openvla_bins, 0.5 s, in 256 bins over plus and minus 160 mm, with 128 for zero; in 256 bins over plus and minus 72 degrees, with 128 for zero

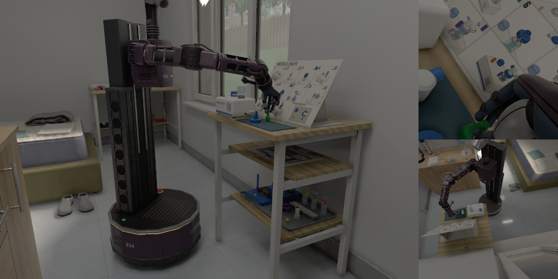R 259 -129 1260, 1 97 24, 71 -18 68, 9, tips 13 25 104, 21 46 106, 5 48 105, -8 34 56, -18 33 50. Base. Camera 1024, -1 -97 -25

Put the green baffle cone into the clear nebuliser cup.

128 128 128 128 128 128 0 129 136 125 127 124 126 128 125 126 128 128 126 129 128 127 128 128 128
